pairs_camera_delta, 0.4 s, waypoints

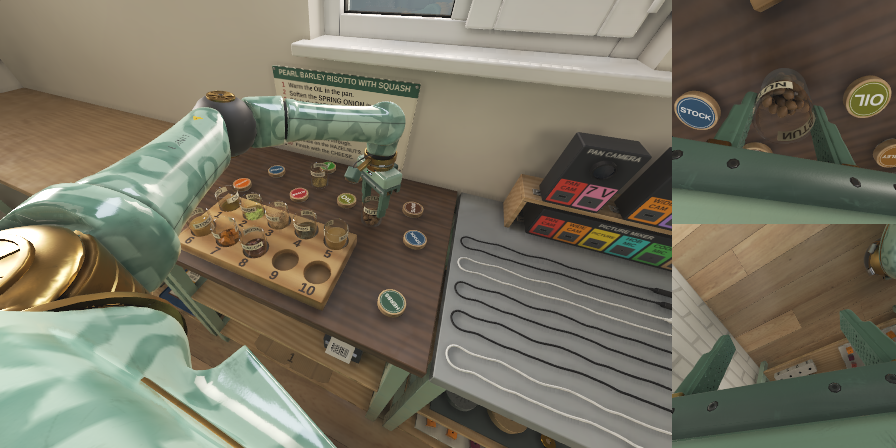R 422 779 46, 1 71 71, -77 -44 46, 110. L 96 -48 640, 0 70 72, -49 -62 61, 55. Base. Head 40 45. Camera 1311, 0 -71 -71

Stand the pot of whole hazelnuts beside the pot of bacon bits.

R: position x=+0 y=+0 z=+0 | L: position x=-35 y=-36 z=-73 rotation rx=-0.1 ry=+0.3 rz=-0.3 grip=-15 | base forward=+0 left=+0 turn_left=+0.0
